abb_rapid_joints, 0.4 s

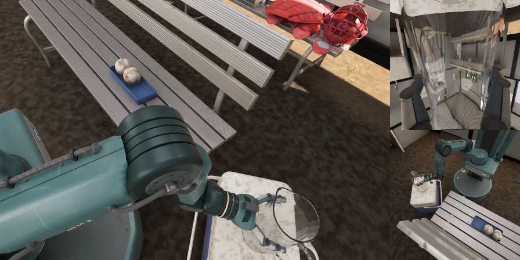R joints 79 -61 67 106 -144 70 85, 497 -403 484, 59 -77 -25, 79 61 -1, 96, tips 0 -54 123, 10 58 124, -10 56 124. Torso joints 284. Camera 247 -320 982, 43 40 -81, 76 -64 8
MoveAbsJ [79.2,-61.1,66.7,106.2,-144.3,69.6,85.4], vmax, fine, tool0;
g_MoveTo 96.4;
Set_thumb [0.0,-53.9,122.7];
Set_index [9.7,57.9,124.0];
Set_middle [-9.7,55.7,124.2];
Set_torso [283.6];

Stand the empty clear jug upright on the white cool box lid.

MoveAbsJ [79.1,-60.9,67.5,105.7,-144.3,69.8,85.6], vmax, fine, tool0;
g_MoveTo 81.5;
Set_thumb [0.0,-21.8,122.8];
Set_index [9.7,27.2,127.8];
Set_middle [-9.7,30.1,127.1];
